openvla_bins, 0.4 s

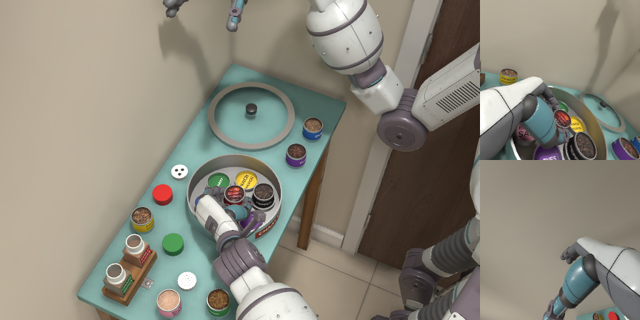R -73 -280 1158, -52 74 -42, -84 -36 40, 119, tips 21 -14 152, 30 130 154, 6 130 155. L -16 86 1416, 37 -27 89, 90 36 -26, 27, tips 22 -26 153, 22 -90 154, 9 -56 79. Camera 1248, 0 -58 -81

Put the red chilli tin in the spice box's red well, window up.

128 128 128 128 128 128 255 128 128 128 128 128 128 128 128 128 128 128 128 128 128 128 61 128 142 130 126 115 130 128 128 128
